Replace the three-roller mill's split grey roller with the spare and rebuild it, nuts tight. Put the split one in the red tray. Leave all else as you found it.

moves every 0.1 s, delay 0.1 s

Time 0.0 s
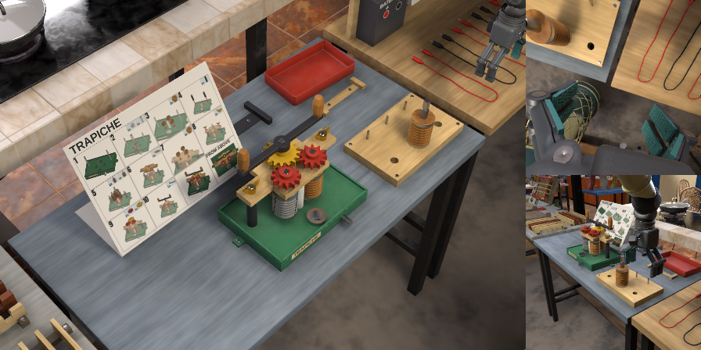C549 R652804609500600500569500572112e721664554

hold
B504500501
B515500505
B529500509
B541500512
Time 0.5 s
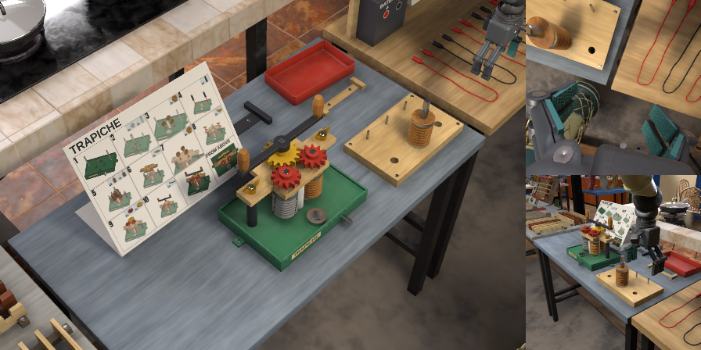C549 R648803611500600500569500573112e718664556

B550501515
B556501518
B558501517
B556501516
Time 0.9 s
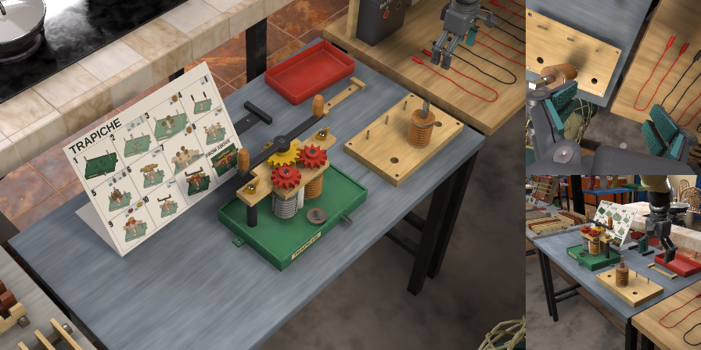C549 R622804623500600500565500576112e697664571

B549501514
B538500511
B525500507
B512500504
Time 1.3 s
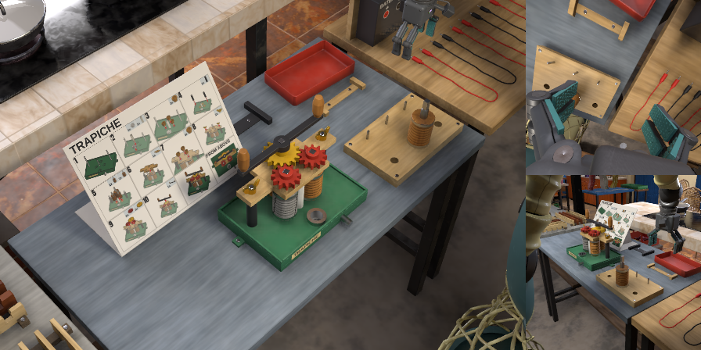C549 R600804633501600500562500578112e676664584

hold
hold
hold
hold
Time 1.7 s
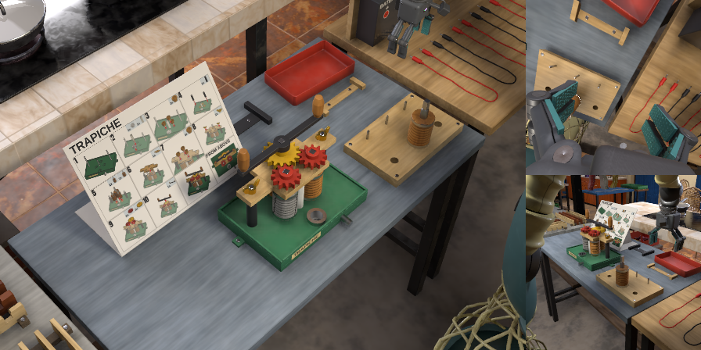C549 R599804633500600500562500579112e673664586

hold
hold
R491495489500495500500
R480492478500490500460
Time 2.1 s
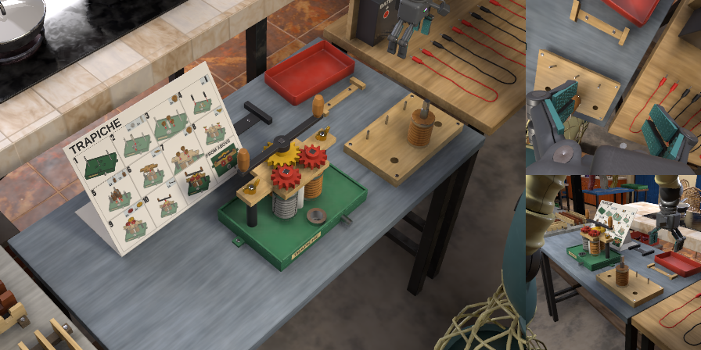C549 R598804633500600500561500579112e673664586

R472488470500487500460
R467486466500485500460
R466486465500485500463
R466486464500484500500
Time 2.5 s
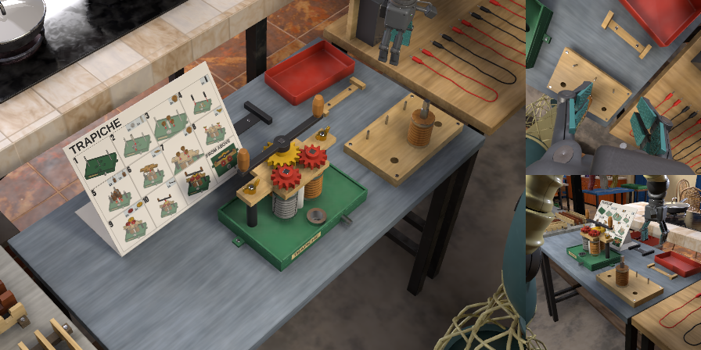C549 R586798619500600500543500590067e669663581

R466485464500484500500
R467485464499484501500e491501496
R467486464499484501500e490503498
R467486465499484500500e487503497
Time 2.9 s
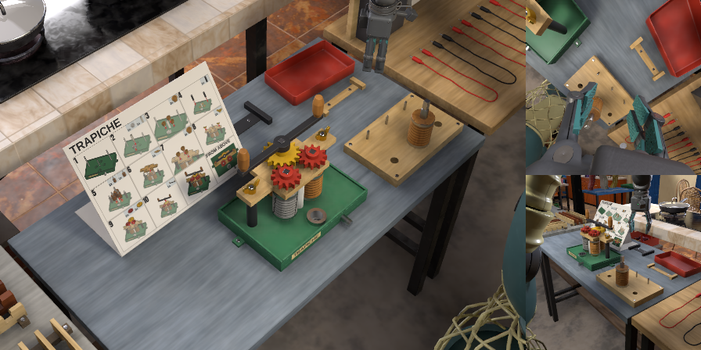C549 R570792603500600500520500598063e664662577

R466486464500484500500e485503496
R465486464500484501500e484503495
R467486464499484501500
R467487465499484500500
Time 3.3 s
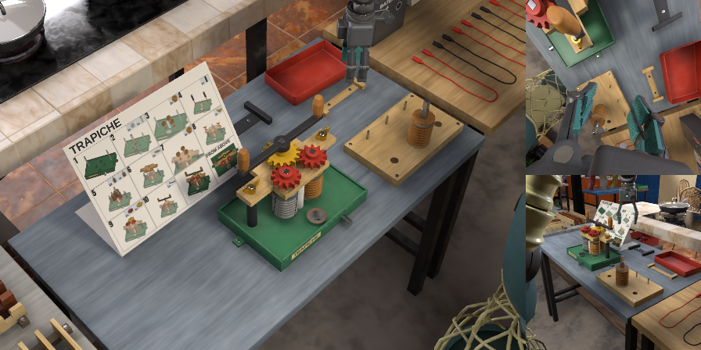C549 R555786588500600501495499600063e657663574

R466491464500484500500
R465496463500484500500
R465501463499483501500
R466506464499483501500
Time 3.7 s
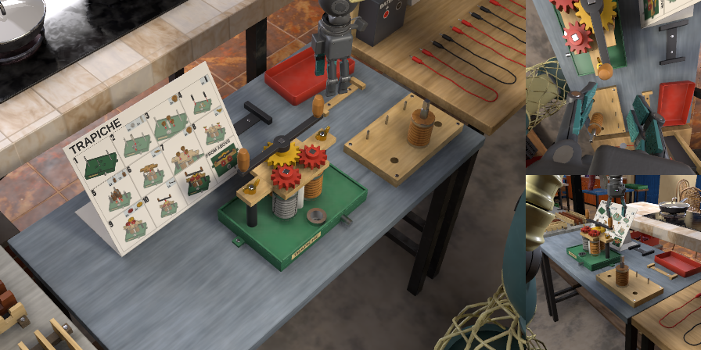C549 R540782572501600501470500596063e646666570

R467513465500484500500
R466517465500485500500
R466519465499485501500
R469518467499485501500e469521496
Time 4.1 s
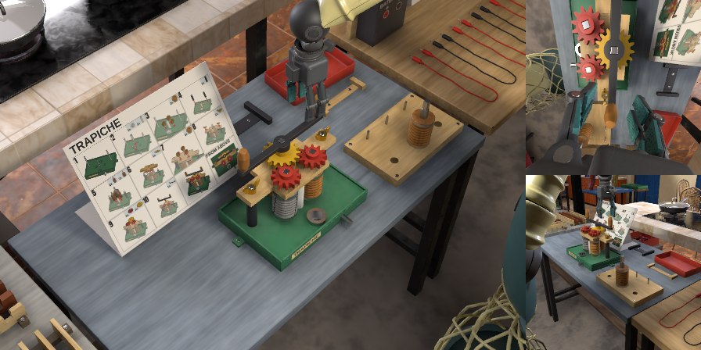C549 R524788556501600500448500585063e632673567

R475515473500487501500e474519496
R481512479500491501500
R489507488500495501500
hold
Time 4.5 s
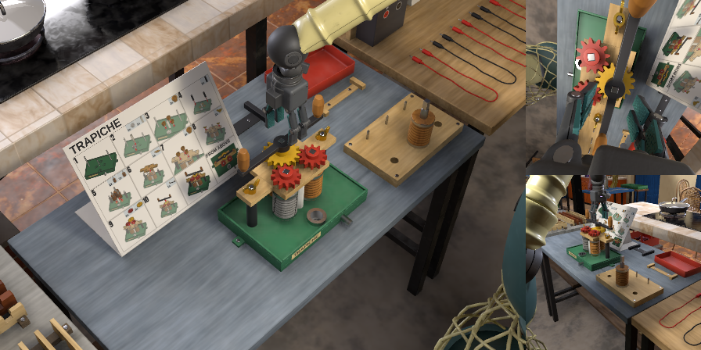C549 R514795545501600500434500575063e620681564

R501499500
hold
R499501499
R496510497500498500500
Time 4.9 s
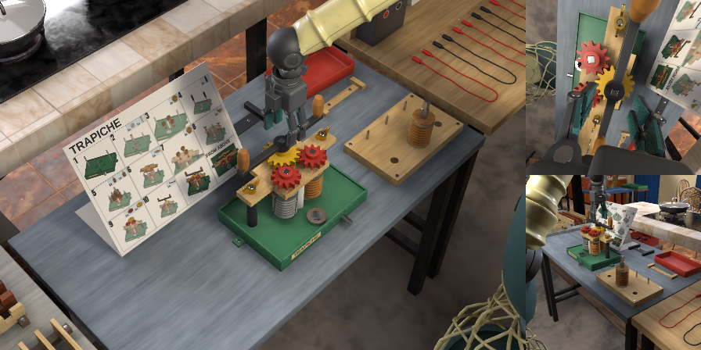C549 R514794545500600500433500575063e619681564

R495518495500496500500
R496518496
R498512499
R501505500
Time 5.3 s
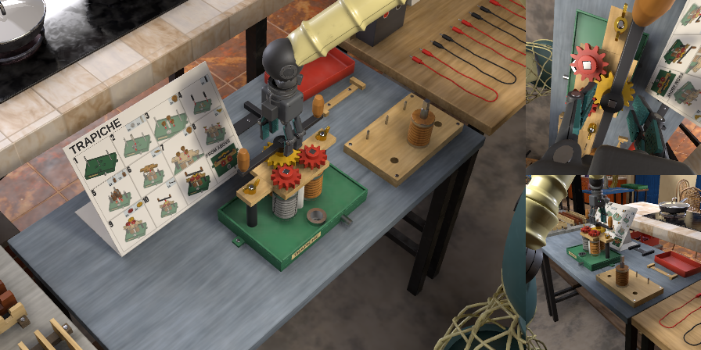C549 R512801544500600500431500572063e616685564

hold
hold
R499500500500500500460
R500500500500500500460
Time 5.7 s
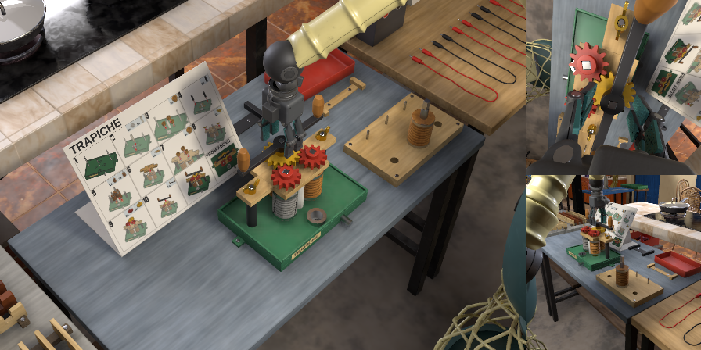C549 R512802544500600500431500572063e615685564

R500501500500500500460
R500501500500500500462
hold
hold
R500490500
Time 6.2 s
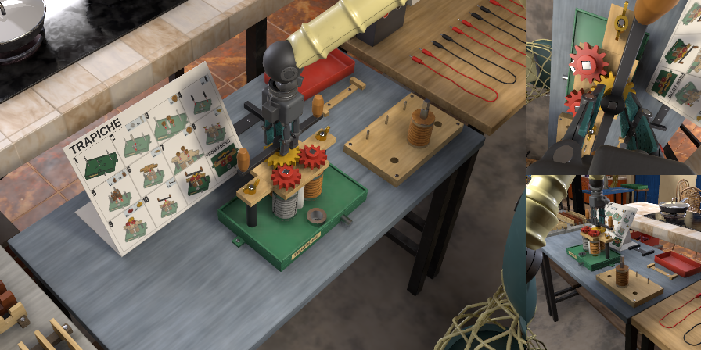C549 R512802544500600500431500572037e615685564

R500479500
R501464499
R501458495
R500471481
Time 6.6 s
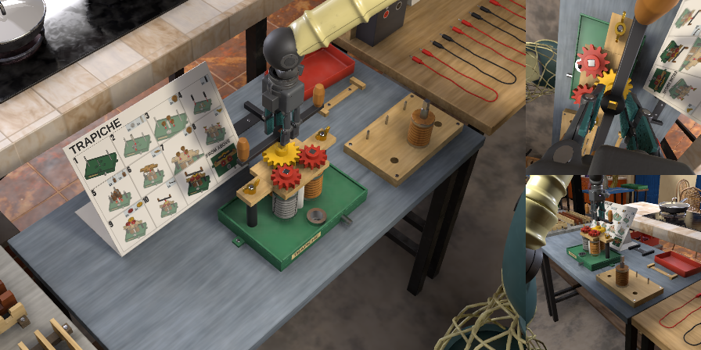C549 R512791544500600500431500572037e618682563

R499493466
R498513458
R498522456
R499526457e483509480
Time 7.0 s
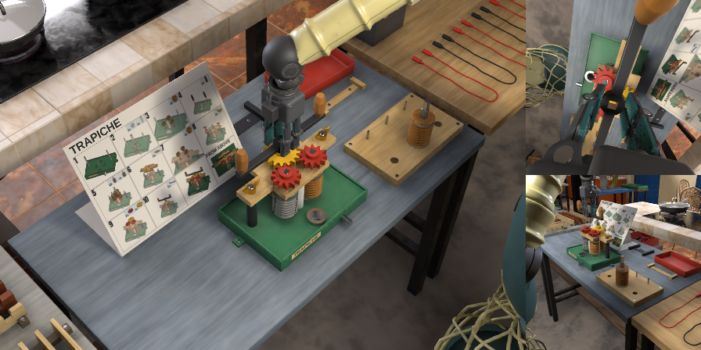C549 R512790528500600500431500572037e618679556

R499527457e483510480
R500527457e483509476
R500528458e482514483
R500531461e479520494
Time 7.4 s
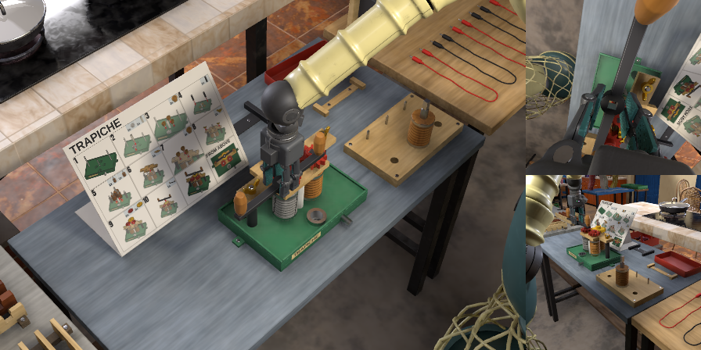C549 R511803510500600500431500572037e610683545

R499535464e477526501
R499536466e476529504
R500538466e475534507
R499537466e474539510
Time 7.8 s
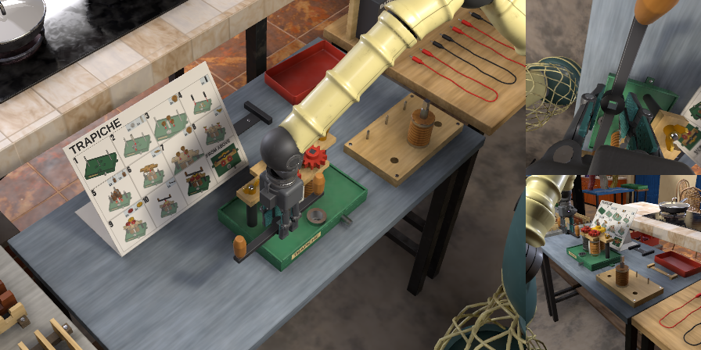C549 R510818494500600500431500572037e600694544

R499538468e473544511
R499539470e474547511
R500540472e475551512
R500539482e480546510
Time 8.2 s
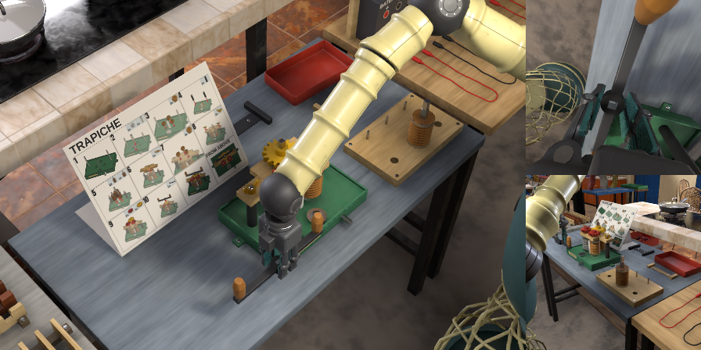C549 R510836480500600500431500572037e588714548

R500536493e486538509
R500526498e491529510
R501517500499500501526e495518508
Re498508504
